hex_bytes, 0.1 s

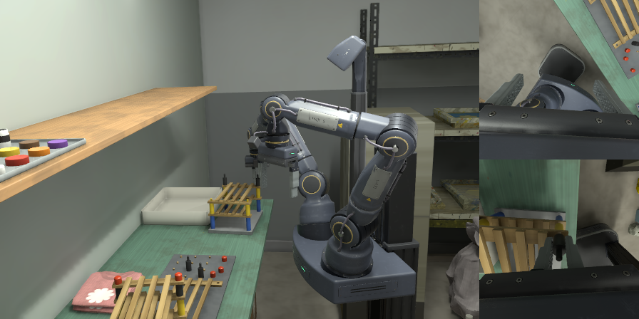R 60 622 2088, 0 100 0, 100 0 -8, 18. L 89 384 1211, 0 100 0, -62 0 79, 110. Base. Camera 793, -1 24 97, 100 4 0

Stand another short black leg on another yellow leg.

8027FD7F6800800800B2C7FE8067FF800800800000800800800
